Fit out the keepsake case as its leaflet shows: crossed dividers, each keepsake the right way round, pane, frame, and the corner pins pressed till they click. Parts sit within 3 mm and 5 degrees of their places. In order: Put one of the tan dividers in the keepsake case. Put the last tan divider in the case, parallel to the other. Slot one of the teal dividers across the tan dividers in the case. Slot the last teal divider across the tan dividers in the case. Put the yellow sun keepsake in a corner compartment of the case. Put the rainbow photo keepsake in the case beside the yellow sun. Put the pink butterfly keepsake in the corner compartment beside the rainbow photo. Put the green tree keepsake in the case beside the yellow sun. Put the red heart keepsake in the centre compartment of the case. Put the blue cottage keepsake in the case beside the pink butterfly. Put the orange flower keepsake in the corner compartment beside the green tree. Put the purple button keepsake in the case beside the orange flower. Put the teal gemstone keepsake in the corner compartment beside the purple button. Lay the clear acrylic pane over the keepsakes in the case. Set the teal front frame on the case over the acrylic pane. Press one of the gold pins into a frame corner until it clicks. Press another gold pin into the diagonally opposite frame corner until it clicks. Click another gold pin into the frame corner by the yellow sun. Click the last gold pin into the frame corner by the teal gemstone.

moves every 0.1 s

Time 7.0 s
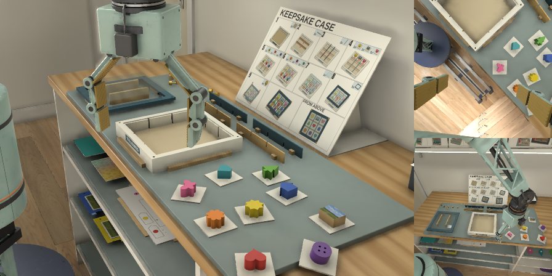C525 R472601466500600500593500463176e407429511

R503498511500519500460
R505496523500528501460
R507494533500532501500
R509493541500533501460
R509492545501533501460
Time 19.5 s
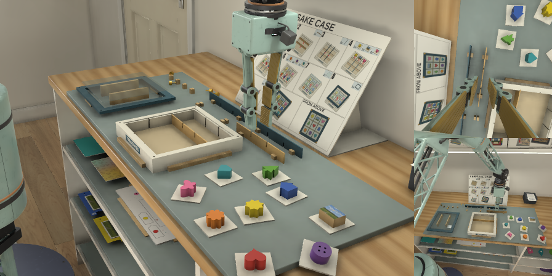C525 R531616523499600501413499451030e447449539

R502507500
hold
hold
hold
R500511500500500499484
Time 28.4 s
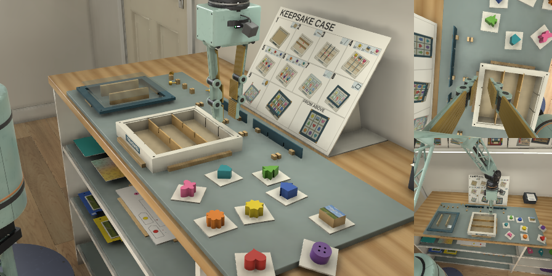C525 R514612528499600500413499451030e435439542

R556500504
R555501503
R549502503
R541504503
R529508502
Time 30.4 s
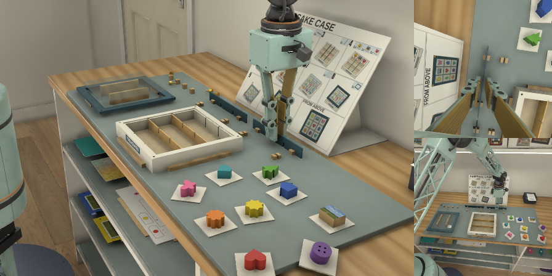C525 R542626529501600500413501451010e457459541

R500500500
hold
hold
hold
R500490500
R499479500
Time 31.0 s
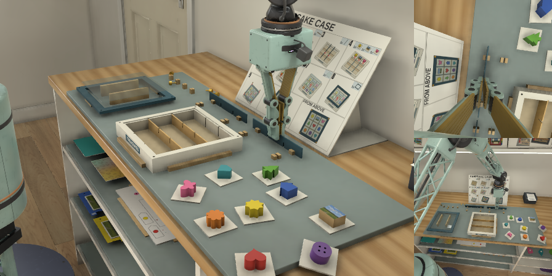C525 R542625529501600500413501451002e457458542

R497468500
R494467499500499500500
R489474499500493501500
R483485498500486501500
R472494496500476501500
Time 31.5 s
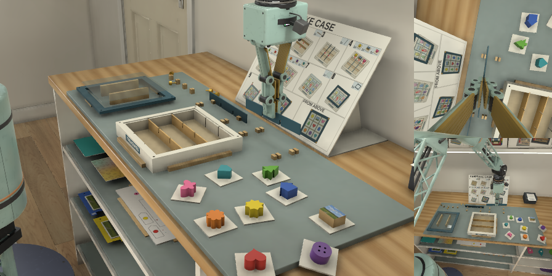C525 R537611529502600500418501443002e447449542

R462497495500467501500
R456499494500463500500
R454500494499463501500
R454500493499463502500
R454500494499463503500
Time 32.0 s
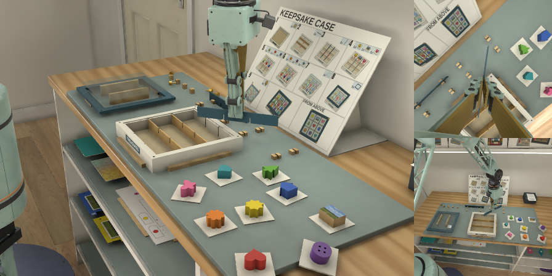C525 R517610526503600500463501407002e434438540

R454500494500463502500
R454500494500463502500
R456500494499465502500
R460501495499468502500
R470503496499475502500
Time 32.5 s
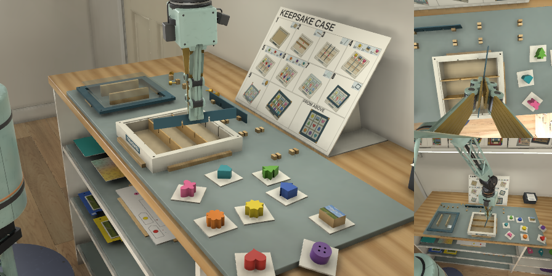C525 R492611523503600501534500406002e422430539

R481506497500483502500
R490512499500492503500
R496514500
R500510500
R500503500
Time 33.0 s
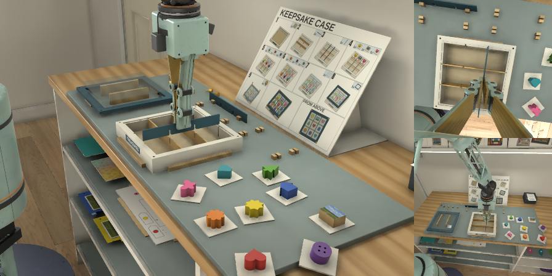C525 R486616522500600501548501412002e424432537

hold
R500500500500500499500
hold
hold
R501501500500500499500
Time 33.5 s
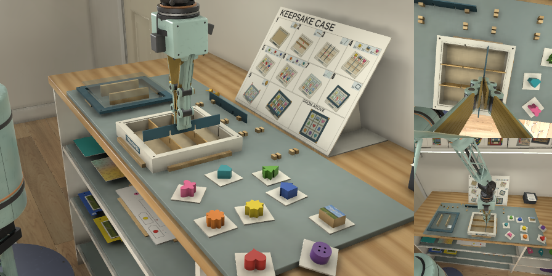C525 R486616522501600501548500412002e424432537

R502502500501499498500
R502503500
R500503500
R498502499
R497501498
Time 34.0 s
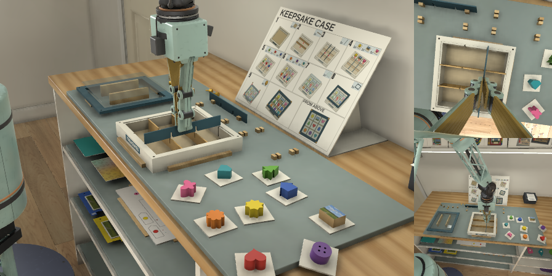C525 R486617522502600502549500413002e424432536

hold
R498501499
R499502499499500501500
R499503500499500502500
R500503501499500502500
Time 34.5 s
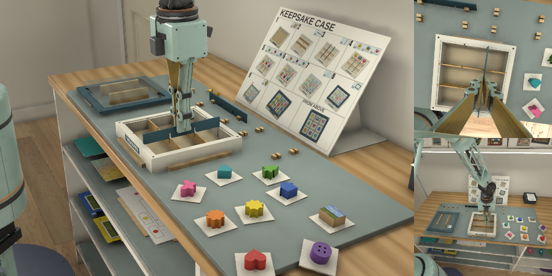C525 R486617521501600501549500413002e425432536

R501502502
R500502502
R500503503
R499503503
hold
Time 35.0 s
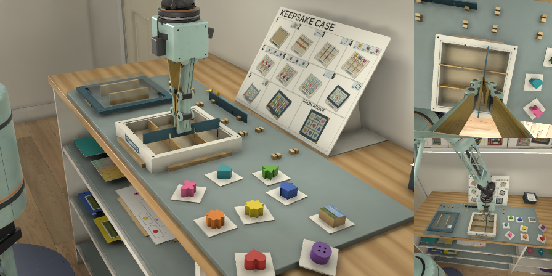C525 R486618522500600500549500413002e426433537

R499500502
R499501502501500500500
R500502500
R501502499
R501502499
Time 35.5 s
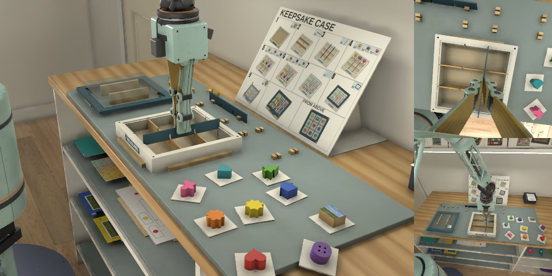C525 R486619522501600501549500413002e426433537

hold
hold
hold
R500506500
R500512500
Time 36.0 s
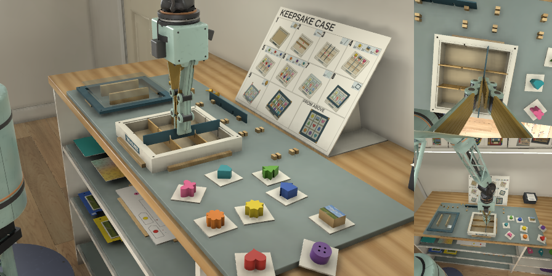C525 R486619522501600501549500413002e427434536

R500514500
R500511500
R500507500
hold
hold
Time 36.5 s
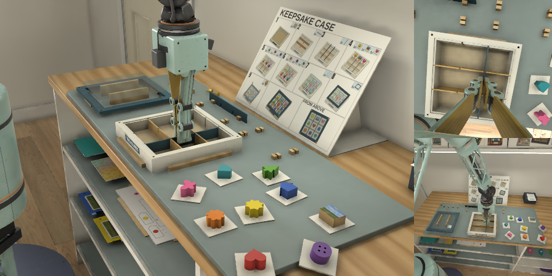C525 R486624522501600501549500413002e430436535

hold
R500501500500500500510
R500501500500500500508
hold
hold
hold
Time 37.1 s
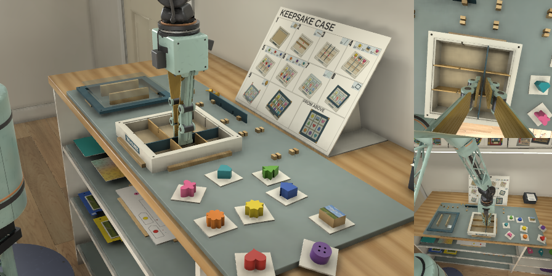C525 R486625522501600501549500413014e430436535

hold
R501497500500500500516
R500486500
R500474501
R502470505500501500500
R506476511500504500500
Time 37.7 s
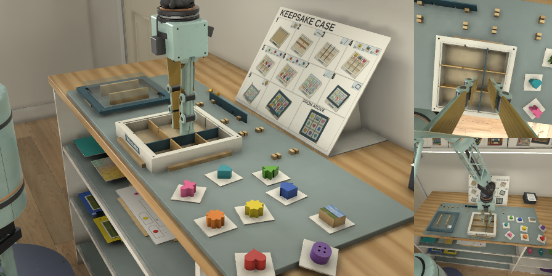C525 R486616523501600501548500412030e424432538

R511486522500516501500
R516494532500528501500
R520500539501533501500
R520501542501534500500
R521500542501533499500
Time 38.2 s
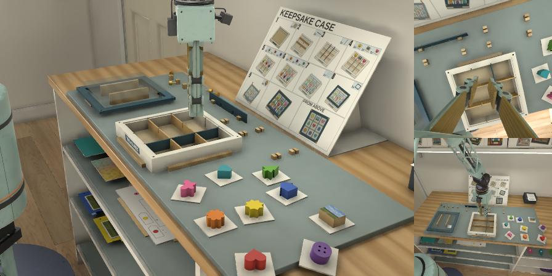C525 R495612539500600499504499400030e426432548

R520500543501533499500
R520500542502533499500
R520500543502533499500
R521500542502532499500
R521500543502532499500
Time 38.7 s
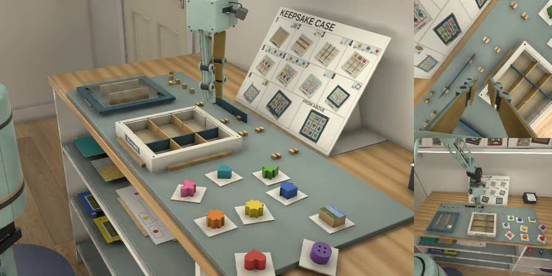C525 R505612562500600499446499416030e431435561

R521500542502533499500
R518502538502530499500
R514504528502524499500
R509507517502516499500
R505512510
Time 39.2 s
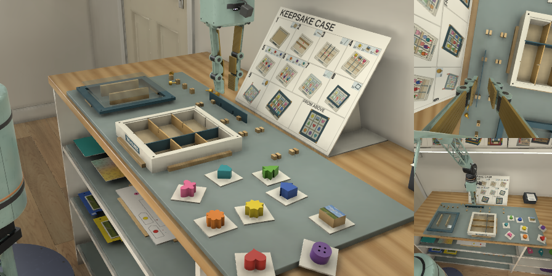C525 R513613579500600499413499450030e437439571

R503512505
hold
R500501500
hold
hold
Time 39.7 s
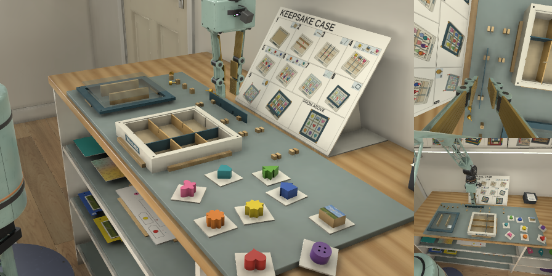C525 R514616580501600500413501451030e439441571

R499510499500500500484
R499521499
R500525499
R500519499
R500509500
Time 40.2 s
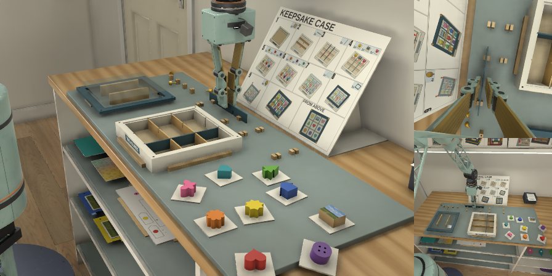C525 R514625579500600500413500451014e444445571

R500504500
hold
R500500500500501500486
hold
hold
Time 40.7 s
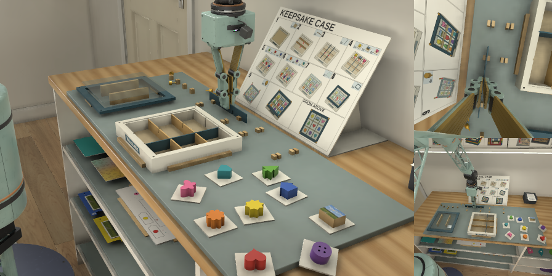C525 R514626580501600500412500452002e444446571

hold
hold
hold
R500490500
R499478500
R498468498
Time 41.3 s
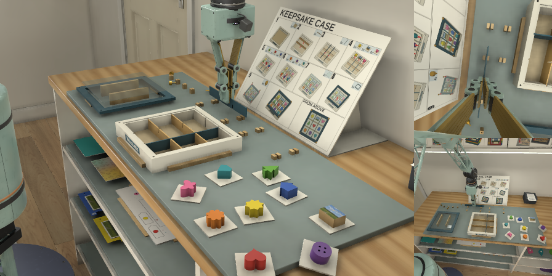C525 R514620579501600500412501452002e442443571

R497467496500499500500
R493475491500493501500
R489485486500485501500
R483495478500476501500
R477497472500469500500
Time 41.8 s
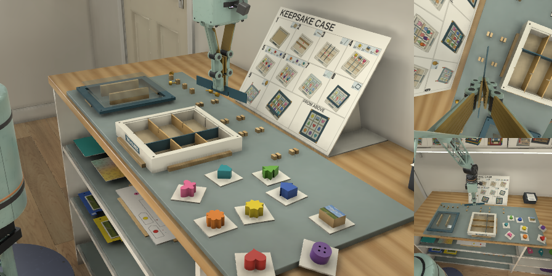C525 R508610572501600501428501430002e432436567

R473500468500465501500
R472500466499465501500
R471500465498465501500
R471500465498465501500
R472501466498465501500
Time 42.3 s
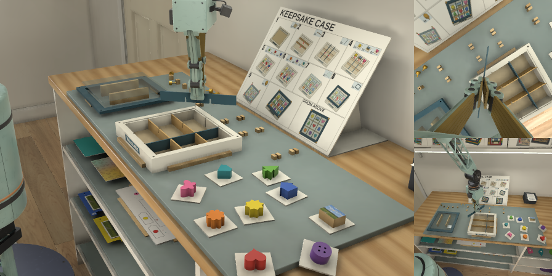C525 R493610554502600501485502401002e424430557

R473501467498465501500
R473500468498466501500
R474500468498467501500
R478502473498471501500
R484505481498479502500
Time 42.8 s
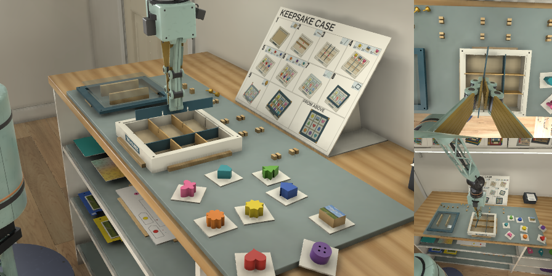C525 R481611539502600502539501408002e417426547

R491508489498488502500
R496513495
R499513498
hold
hold
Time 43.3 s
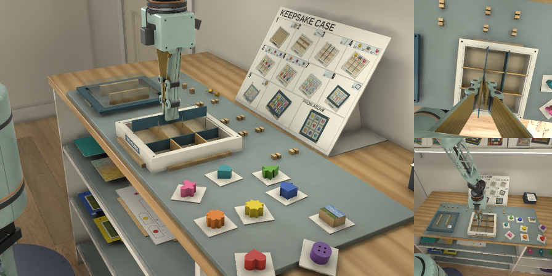C525 R478616536500600500548500412002e421429546

R500499500
R500500500500499500500
hold
hold
R501501500501500498500
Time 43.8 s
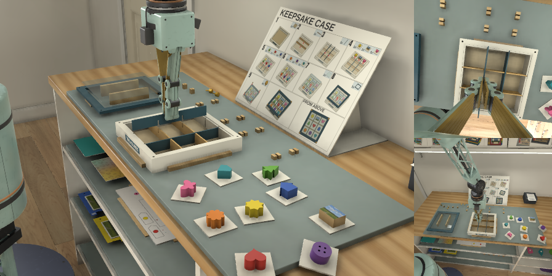C525 R478616536500600500549500413002e420429546

R502502500502500497500
R501503500
R500504500
R499503499
R498501498
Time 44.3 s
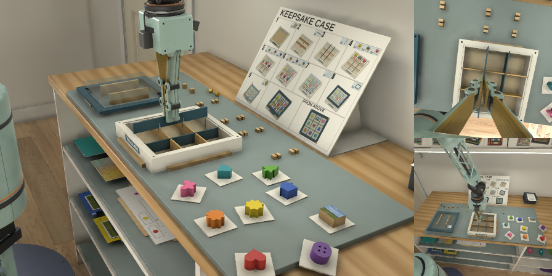C525 R478617536502600502549500413002e421429545

R497500498
R498501499
R498502500499499502500
R499503500
R500503501499500502500
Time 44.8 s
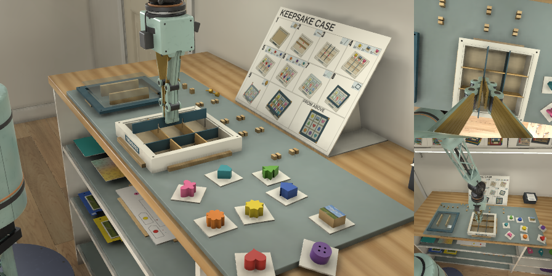C525 R478618536501600501549500413002e422429545

R500502501
R500502502
R499502502
R499502503
R499502503
